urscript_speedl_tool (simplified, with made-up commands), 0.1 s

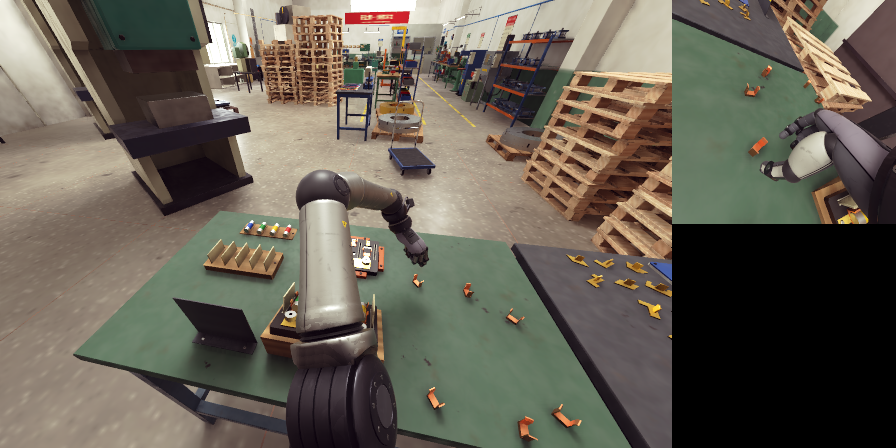R 239 503 472, 16 98 11, 55 1 -83, 25, tips 13 13 105, 13 66 105, 5 37 62, -8 34 55. Base. Head -80 38. Camera 1456, 0 62 79, 100 0 0

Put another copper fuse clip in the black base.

speedl(in_tool([-0.006, 0.034, 0.087, -0.07, -0.10, 0.15]), a=5)
rq_move(174)
set_thumb([0.000, 0.000, 0.000])
set_index([0.000, 0.000, 0.000])
set_middle([0.000, 0.000, 0.000])
set_ring([0.000, 0.000, 0.000])
set_base([0.000, 0.000, 0.00])
set_head([0.00, 0.00])
